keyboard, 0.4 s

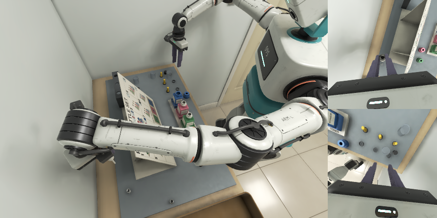R 74 637 836, 0 100 -1, -53 0 85, 43. L -191 491 183, -17 97 19, 75 0 66, 21. Base. Camera 754, -1 81 59, 100 1 0

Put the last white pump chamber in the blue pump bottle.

L> d8 r97 w42 q8 x5
